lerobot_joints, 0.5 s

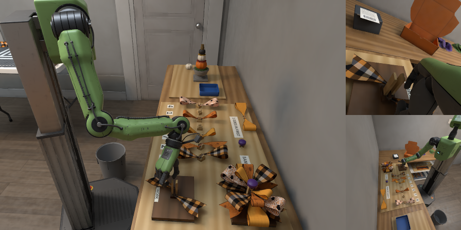R joints 2 31 84 -112 136, 327 -469 882, 4 -10 -99, -79 -61 3, 15, tips 18 26 106, 17 68 108, 6 43 74, -10 40 66. Torso joints 861. Base. Camera 155 -1080 1593, 24 81 -54, 96 -29 0
{"j1.pos": 2.3, "j2.pos": 30.6, "j3.pos": 83.5, "j4.pos": -111.7, "j5.pos": 135.8, "grip.pos": 16, "thumb_x.pos": 17.7, "thumb_y.pos": 25.7, "thumb_z.pos": 106.4, "index_x.pos": 17.2, "index_y.pos": 67.9, "index_z.pos": 108.2, "middle_x.pos": 6.3, "middle_y.pos": 43.5, "middle_z.pos": 73.9, "ring_x.pos": -10.2, "ring_y.pos": 40.1, "ring_z.pos": 66.0, "t1.pos": 861.1, "forward.pos": 0.0, "left.pos": 0.0, "turn_left.pos": 0.0}

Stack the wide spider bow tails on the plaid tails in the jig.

{"j1.pos": -2.9, "j2.pos": 33.5, "j3.pos": 96.3, "j4.pos": -114.0, "j5.pos": 136.8, "grip.pos": 16, "thumb_x.pos": 17.6, "thumb_y.pos": 25.1, "thumb_z.pos": 107.0, "index_x.pos": 17.2, "index_y.pos": 67.9, "index_z.pos": 108.2, "middle_x.pos": 6.3, "middle_y.pos": 43.6, "middle_z.pos": 73.5, "ring_x.pos": -10.2, "ring_y.pos": 39.9, "ring_z.pos": 65.3, "t1.pos": 861.1, "forward.pos": 0.0, "left.pos": 0.0, "turn_left.pos": 0.0}
